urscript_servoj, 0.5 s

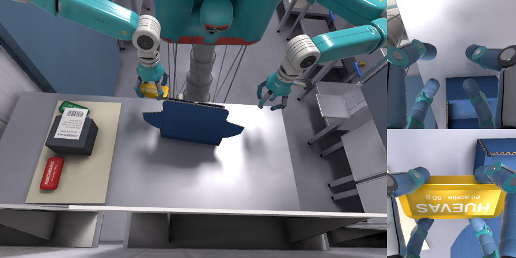R joints 97 68 -98 136 87 -68 53, 335 -222 1037, 9 -2 -100, 83 56 6, 62, tips 0 -38 123, 38 0 123, 0 38 123, -38 0 123. L joints 79 59 -76 123 -94 79 116, 385 175 1036, 7 -7 -99, 81 58 2, 44, tips 0 28 123, 29 0 123, 0 -29 123, -28 0 123. Torso joints 533. Base. Camera 790 -158 1649, -44 10 -89, 6 99 8
servoj([1.6927, 1.1789, -1.7131, 2.3682, 1.5181, -1.1938, 0.9207]) # right
rq_move(130) # right
set_thumb([0.000, -0.038, 0.123]) # right
set_index([0.038, 0.000, 0.123]) # right
set_middle([0.000, 0.038, 0.123]) # right
set_ring([-0.038, 0.000, 0.123]) # right
servoj([1.3830, 1.0251, -1.3182, 2.1436, -1.6374, 1.3728, 2.0288]) # left
rq_move(167) # left
set_thumb([0.000, 0.028, 0.123]) # left
set_index([0.029, 0.000, 0.123]) # left
set_middle([0.000, -0.029, 0.123]) # left
set_ring([-0.028, 0.000, 0.123]) # left
set_torso([0.533])
set_base([0.000, 0.000, 0.0000])

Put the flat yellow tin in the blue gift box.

servoj([1.6924, 0.7125, -1.6467, 1.9952, 1.5653, -1.2166, 1.0170]) # right
rq_move(160) # right
set_thumb([0.000, -0.010, 0.112]) # right
set_index([0.000, 0.000, 0.106]) # right
set_middle([0.000, -0.001, 0.105]) # right
set_ring([0.001, 0.000, 0.105]) # right
servoj([1.3835, 1.0260, -1.3175, 2.1438, -1.6359, 1.3729, 2.0281]) # left
rq_move(166) # left
set_index([0.030, 0.000, 0.124]) # left
set_ring([-0.029, 0.000, 0.123]) # left
set_torso([0.532])
set_base([0.000, 0.000, -0.0002])
